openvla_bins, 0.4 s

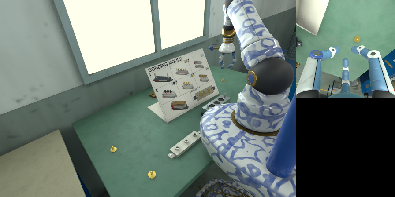R 500 -214 1041, 12 86 50, 79 -39 47, 35, tips 0 -26 147, 22 13 147, -22 13 147. Base. Camera 1375, -12 -85 -52

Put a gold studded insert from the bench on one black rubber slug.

150 140 181 128 128 128 63 128 128 128 128 128 128 128 128 128 128 128 128
